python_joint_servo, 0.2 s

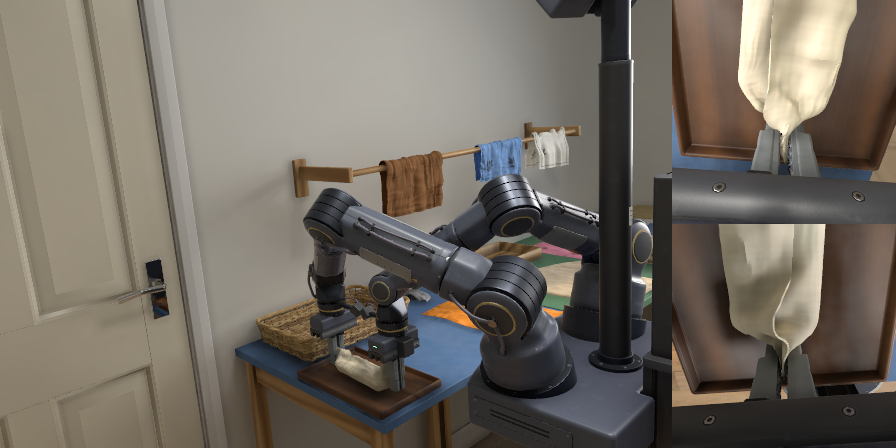R joints -81 86 -52 84 56 56 17, 360 178 29, -1 0 -100, -1 -100 0, 5. L joints 13 61 23 78 -51 56 -147, 564 175 28, 0 0 -100, 1 100 0, 6. Torso joints 523. Base. Camera -471 996 631, 75 -63 -20, -65 -76 -9
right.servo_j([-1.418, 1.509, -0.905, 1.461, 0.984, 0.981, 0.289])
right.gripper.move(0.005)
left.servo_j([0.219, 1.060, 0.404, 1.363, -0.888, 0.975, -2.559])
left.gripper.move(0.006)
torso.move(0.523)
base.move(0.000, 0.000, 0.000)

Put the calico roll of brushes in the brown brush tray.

right.servo_j([-1.415, 1.514, -0.901, 1.461, 0.986, 0.975, 0.289])
left.servo_j([0.219, 1.067, 0.403, 1.357, -0.889, 0.974, -2.561])
left.gripper.move(0.005)
